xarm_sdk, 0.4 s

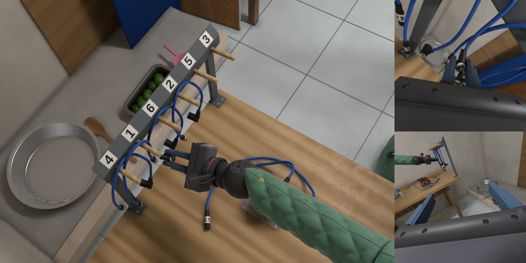R 594 -71 187, 39 92 -7, 92 -39 -10, 110. L 679 838 189, 93 20 -32, 34 -80 49, 19. Camera 281 1062 1198, 34 -29 -89, -78 -62 -10
right.set_servo_cartesian([593.9, -71.0, 187.0, -126.9, -83.0, 14.0])
right.set_gripper_position(850)
left.set_servo_cartesian([679.1, 838.4, 189.2, 123.1, -54.4, 74.5])
left.set_gripper_position(144)

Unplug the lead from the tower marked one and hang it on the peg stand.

right.set_servo_cartesian([593.8, -71.4, 187.1, -126.6, -83.0, 13.7])
left.set_servo_cartesian([684.4, 836.5, 103.9, 147.0, -59.3, 45.4])
left.set_gripper_position(0)
